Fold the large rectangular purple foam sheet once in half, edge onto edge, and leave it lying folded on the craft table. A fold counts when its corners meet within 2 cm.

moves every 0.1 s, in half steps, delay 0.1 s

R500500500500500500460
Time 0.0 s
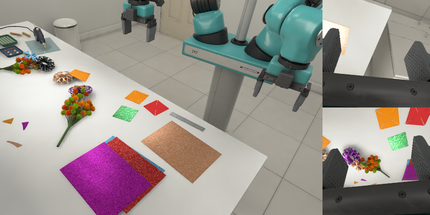C539 R485578451500600500584500445094 L585590379501600501583500445094

R497510497500510500460 L482502499
R493526490497524500460 L455506498500502500500
R488538483494534500460 L429510496500504500500
R485536481493536499465 L414510495500506500500
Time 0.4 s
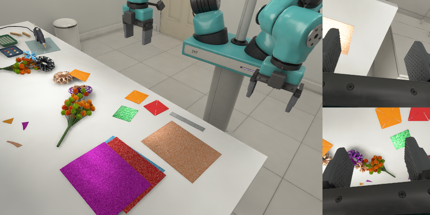C539 R484582450499600498577499436071 L578591379501600501583500444094

R484534476493536499500 L405514496500506500500
R479532472494536500500 L399514496500506500500
R477532470496536499500 L399514496499506501500
R474530467494536497500 L399512496499506501500
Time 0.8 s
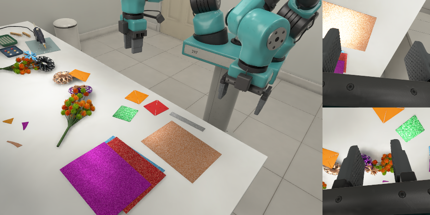C539 R479590444499600494556496417040 L557593378501600500580500440094

R474528464494536497500 L404512494500506500500
R472526463494536497500 L402512496500506500500
R471524458494536497500 L402514496500504503500
R469524457493538496500 L399514496500504503500
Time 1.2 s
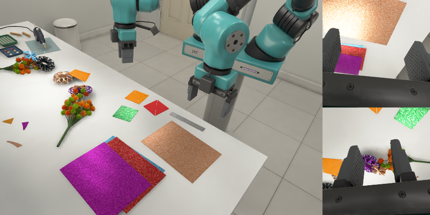C539 R474596436499600490532491406040 L536596377501600500578500437094

R468522456493538496500 L401514494500506500500
R465520456494536497500 L401512494500506500500
R465520453494534497500 L404512494499506501500
R463520452494536495500 L405512496499506501500
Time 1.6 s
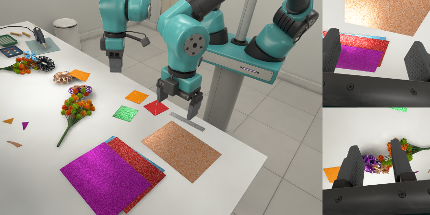C539 R466600427499599486504486401040 L515599376500600501575500434094

R465518453494536495500 L415512497
R465518453494536495500 L431510498500504500500
R474512464496526496500 L455506498
R487506485
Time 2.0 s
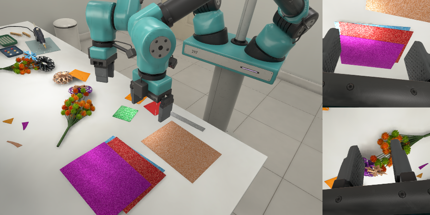C539 R459604416499598483477483404040 L498601376501600500573500431094

R497500497497502500500
hold
hold
R497502494499510499500 L491506489497500503500
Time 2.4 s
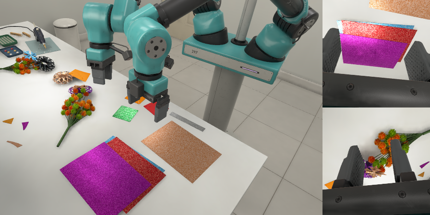C539 R458605416499598481475482405040 L497602375500600500573500431094

R491508486496524496500 L478514471493500507500
R484512479494532495500 L465526453489500512500
R479512472493534493500 L453532439483500515500
R475512465491536492500 L447540431479500519500
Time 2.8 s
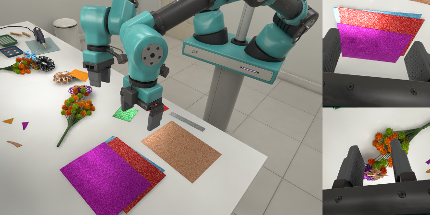C539 R455606412499598478458480412040 L491605368494600494573500431094

R472510463491536492500 L447544431477500522500
R468510458491536492500 L449546432475500523500
R463510454491536492500 L450546436475500523500
R463512452493536490500 L457546443475500523500
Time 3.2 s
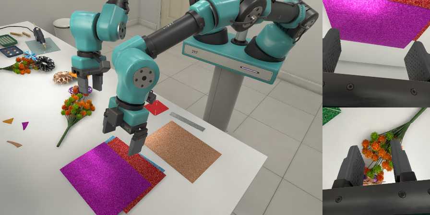C539 R449608404498596472434478428040 L480615354479595478573500431094

R463512452493534490500 L463546452474500525500
R462512450491534489500 L471546461475500523500
R463514452491534489500 L477542472478500520500
R465516453491534489500 L484538482483500515500
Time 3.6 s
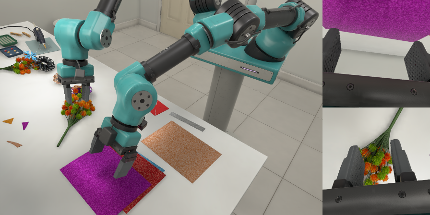C539 R440611393498595467416481449040 L473625344464585462572500431094

R466516454494534489500 L493538490
R474512467494526492500 L496528496
R488506486497512497500
hold
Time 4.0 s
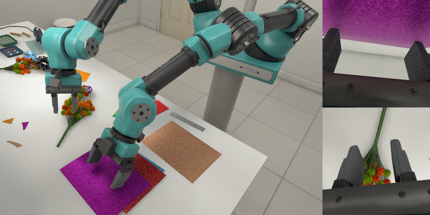C539 R434614385497593464406485469040 L471632342460581458572500431094

R500500500500500500500
hold
hold
L500502500
L500504500
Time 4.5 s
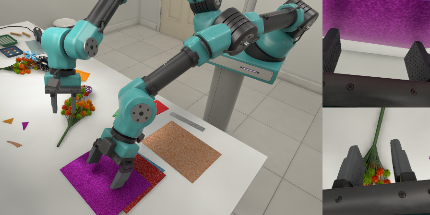C539 R434614385497593464406485469040 L471631342460581458572500431094

L500506500
L500506500
L500506500
L500506500
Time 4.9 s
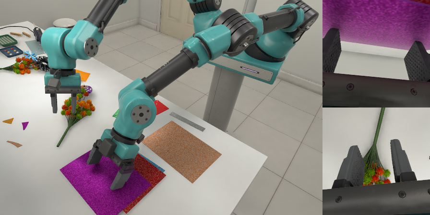C539 R434614385497593464406485469040 L471632342460581458572500431094

L500508500
hold
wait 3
L501508501
L506508505504500498500
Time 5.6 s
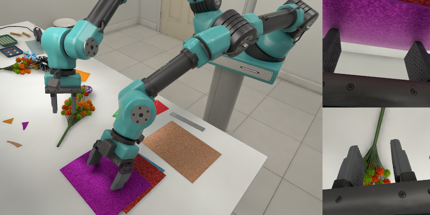C539 R434614385497593464406485469040 L471633342460581457572500431094

L510508510508500494500
L513510512511500491500
L513508515511500491500
L513508515511500491500
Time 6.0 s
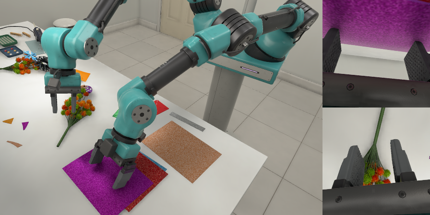C539 R434614385497593464406485469040 L473633344463584461572500431094

L515508514511500491500
L515506514510500493500
L512506514510500493500
hold
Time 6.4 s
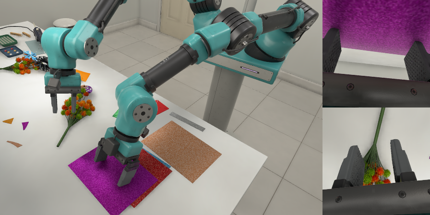C539 R434614385497593464406485469040 L475633346468589466572500431094

hold
R501500499
hold
hold
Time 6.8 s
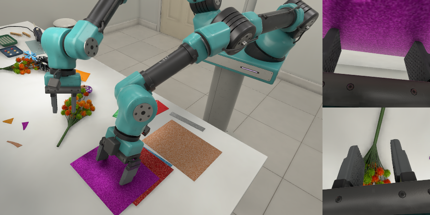C539 R434614385497593464406485469040 L476633347470590469572500431094

L501506501
hold
hold
L501506501501498499500
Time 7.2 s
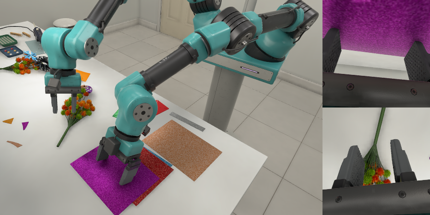C539 R434614385497593464406485469040 L476633347470590469572500431094

hold
L499506501500500500500
hold
L501506501
hold
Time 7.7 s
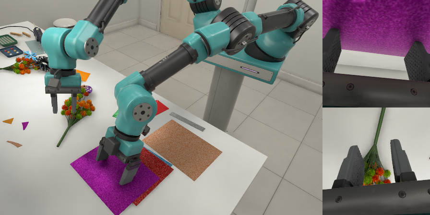C539 R434614385497593464406485469040 L476633347471590468572499431094

hold
L500506500500500500490
L500508500500500500490
L500508500501500499490
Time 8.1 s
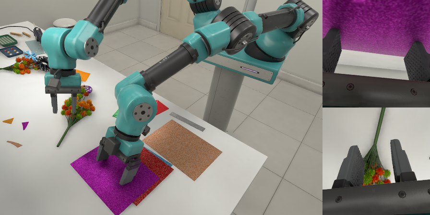C539 R434614385497593464406485469040 L476633347470590468572500431089

L501506501501500499490
hold
hold
L500508500500500500490
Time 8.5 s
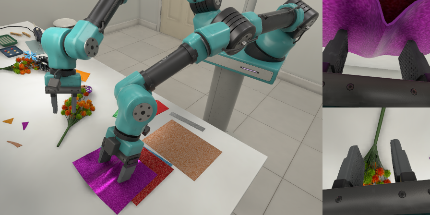C539 R434614385497593464406485469040 L476633347471590469572499431075

L500508500500500500490
L500508500500500500490
L500506500
L501506501500500500497
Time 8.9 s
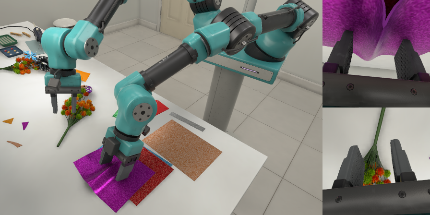C539 R434614385497593464406485469040 L476633347471590468572499431058

hold
L500508500500500500490
L500508500500500500490
L500506500500500500490
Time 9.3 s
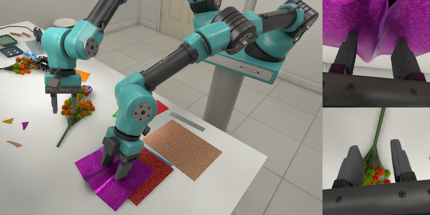C539 R434614385497593464406485469040 L476633347470590468572499431047

hold
hold
hold
L500506500500500500490
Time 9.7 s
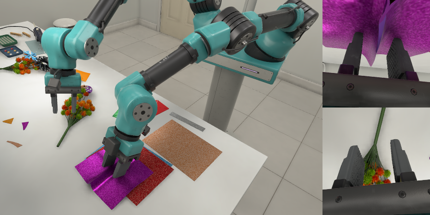C539 R434614385497593464406485469040 L476633347470590468572500431037

L500508500500500500490
L500506500500500500490
hold
hold
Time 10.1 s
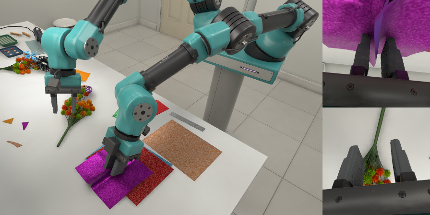C539 R434614385497593464406485469040 L476633347470590468572499431019

hold
L501508501501500499490
L501508501501500499490
L500506500500500500495
L500506500500500500495
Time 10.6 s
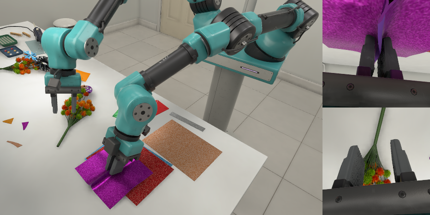C539 R434614385497593464406485469040 L476633347471590469572499431009

hold
hold
L500508500
L500508500500500500490
hold
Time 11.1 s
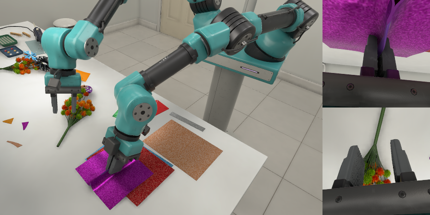C539 R434614385497593464406485469040 L476633347471590469572499431003

L500506500
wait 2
R491502492500514494500 L501488501
R485504483500528489500 L501468501
R481514476500534486500 L501446501
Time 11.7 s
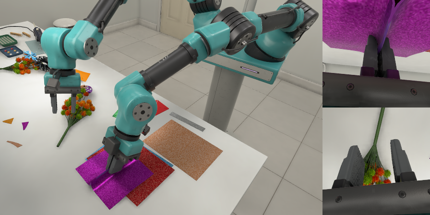C539 R434614384497593464405487473040 L476633347471590469572499431003

R478524471500536486500 L503434503
R481540476498534487500 L507428504
R488546483500530489500 L509428508
R493532490500518494500 L510438512
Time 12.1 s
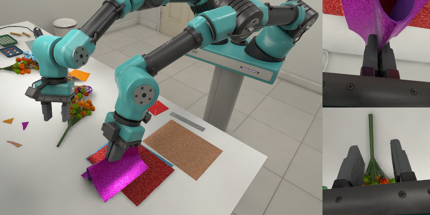C539 R430619379498593464400497498040 L477619348471590468572499431003

R497512497 L510456512
L507476507
R500500500
L500500500
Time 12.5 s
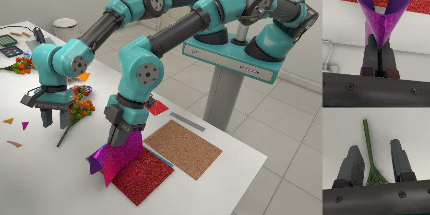C539 R428623378497593464400500506040 L479609350471590468572499431003

hold
hold
hold
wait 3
R500500500499500499488 L494498524503500506500
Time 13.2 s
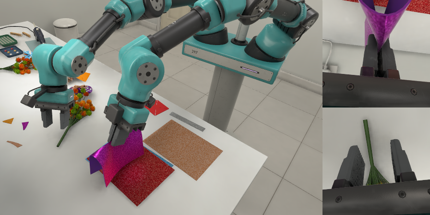C539 R429623378497593464400499506040 L479609350471590469572499431003

L484494551506498514500
R499500501500500500500 L475490573510496521500
R500500500 L471492583513496527500
L471494583515494531500
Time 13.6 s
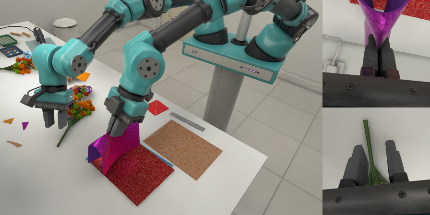C539 R429623378498593464400500506028 L476608359463589472573509432003

L470496576515492531500
L469500567516492532500
L471504560516490532500
L475504550518490531500
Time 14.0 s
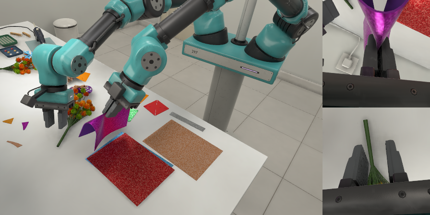C539 R429623378498593464400500506028 L469607376445581478572532439003

L474506547518490531500
L477510542518488531500
R501500501 L480512539519488529500
R506504505504502498500 L481512532521488528500
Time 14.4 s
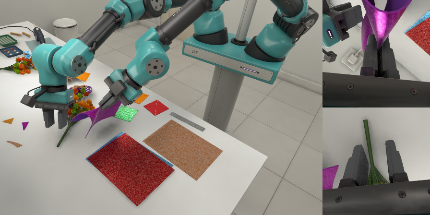C539 R429623378498593464400500506028 L464609386430569483567555450003

R513510510508504500500 L484516529521490528500
R517516511511504500500 L484526529518492522500
R516518512513504498500 L489538526515494514500
R513524510513504498500 L505558515511496503500
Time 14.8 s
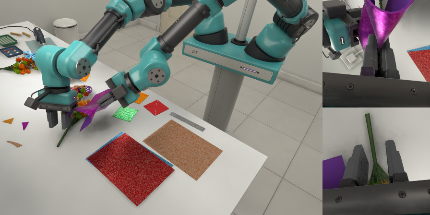C539 R431625380497595469400500508028 L460612393419557486558573465003

R510524507511504500500 L525568499508498497500
R506524503510502498500 L537560490508498494500
R501522501507502498500 L534540488505496494500
R501516501504502498500 L520520491
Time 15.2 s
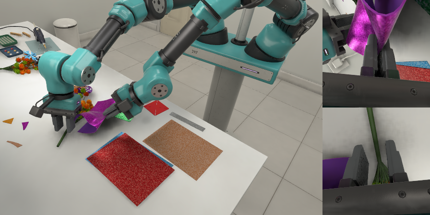C539 R433630381498597477401500511028 L464625394420559488559575471003

hold
L500500500501500499500
R500500500 L500498500
hold
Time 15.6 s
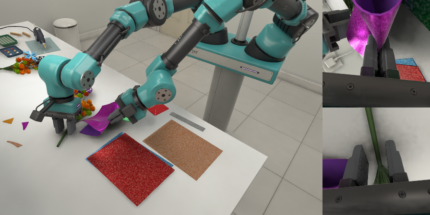C539 R433632382498598479401501512028 L467628393421560488561574473003

hold
R500500500501500501495
R500504500
R501508501501498501495
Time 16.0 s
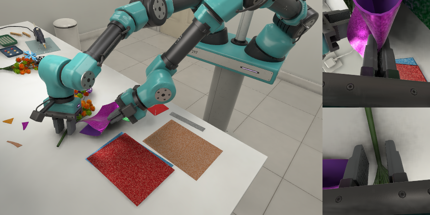C539 R433632382498598479401500512024 L467628393421560488561574473003

R499508501501498501497
R500506500500500500500
R500508500
R500510500
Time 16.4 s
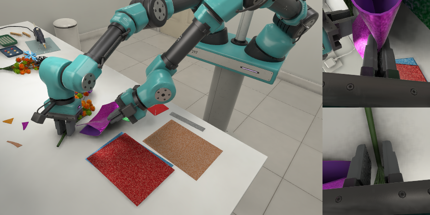C539 R433634382498598480401500511020 L467627393421560488561574473003

R500500500 L500500500500500500500
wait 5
R500498500
R500498500500500500495
R500498500
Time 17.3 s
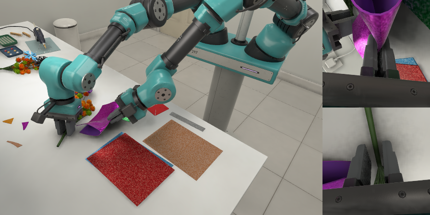C539 R433633382498598480401500511020 L467627393421560488561574472003

R500500500500500500495
hold
R500500500500500500497
hold
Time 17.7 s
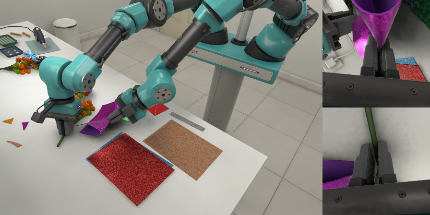C539 R433633382498598480401500511010 L467627393421560488561574472003

R500500500500500500497
hold
hold
R500500500500500500504
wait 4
R500496500497500500500 L500504503504500498500
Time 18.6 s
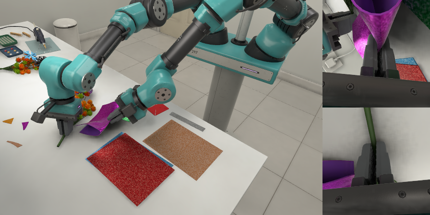C539 R433633382498598480401500511006 L467627393421560488561574472003

R501494499496500499500 L499508504508500497500
R501490499493500496500 L500512506511500497500
R501486499489500495500 L500512506511500497500
R499478499484500493500 L500510506508500497500
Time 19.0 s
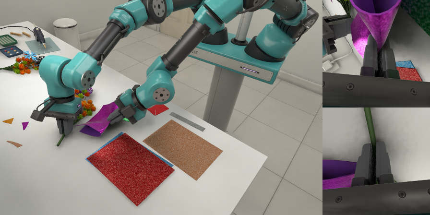C539 R433632381499597476401502511006 L467629393422562491563574476003

R499476499484502493500 L502508504507500498500
R500480500487502493500
R500486500490500496500
R499492501494500497500 L499500501501498499500
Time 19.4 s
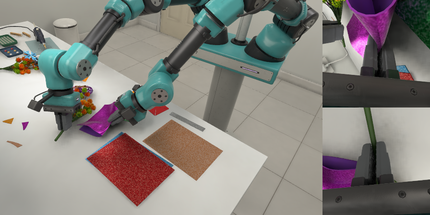C539 R433628381503594466401507512006 L467631394423564494564574479003

hold
hold
L500500500500500500500
hold
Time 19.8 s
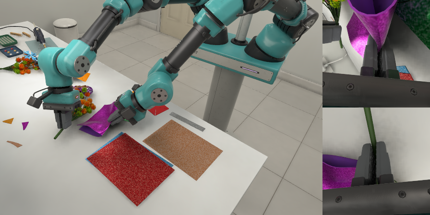C539 R433627381504593463401509512006 L467630395424564494564574480003

L490500505
R497502500 L478500509
L471500514
L469500512
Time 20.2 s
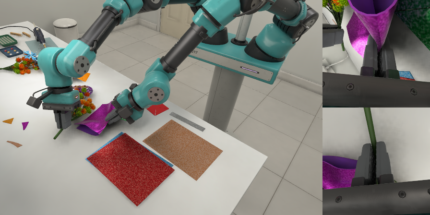C539 R433627381504593463401509512006 L463631396424564494564574480003

L468500514
L468502514
L468500514
L471498514
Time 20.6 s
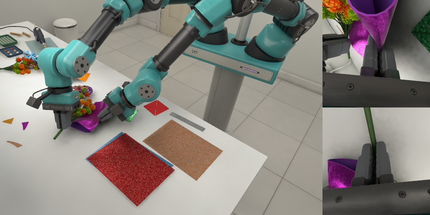C539 R433627381504593463401509512006 L457631399424564494564574480003

L471498514
R500500500503498500500 L475500512
R501504501 L486500506
R503508500506500500500 L496500502
